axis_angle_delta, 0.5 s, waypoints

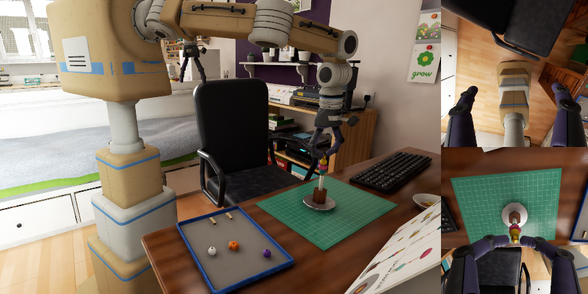R 268 -660 162, 0 0 -100, -92 38 0, 16, tips 0 -16 130, 0 16 131. L 347 -18 349, 0 0 -100, 0 -100 0, 126, tips 0 75 146, 0 -74 147. Base. Camera -470 -917 451, 70 63 -33, 67 -75 -2

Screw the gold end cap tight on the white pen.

right position: 0.0 0.0 0.0; rotation: 0.00 0.00 1.00 57.5; thumb: 0.0 0.0 0.0; index: 0.0 0.0 0.0
left position: 0.0 0.0 0.0; rotation: -0.79 -0.55 -0.26 0.1
base: 0.0 0.0 0.0
